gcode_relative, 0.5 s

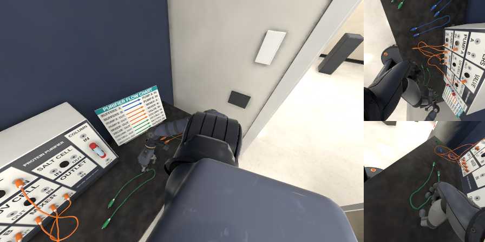R 352 -285 49, -9 2 -100, 26 97 0, 21, tips 17 22 106, 17 72 107, 6 44 74, -10 40 66, -21 39 60. L 462 231 405, 27 -93 -26, -1 -27 96, 21, tips 17 -22 107, 17 -72 108, 6 -43 74, -10 -40 66, -21 -39 59. Base. Head -70 47. Camera 77 -75 769, 23 -64 -74, -94 -34 0

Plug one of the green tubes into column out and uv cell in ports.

T1 G91 G1 X-0.2 Y-0.1 Z47.4 A0.0 B0.0 C0.0 S21.4
T2 G91 G1 X0.0 Y0.0 Z0.0 A0.0 B0.0 C0.0 S21.0
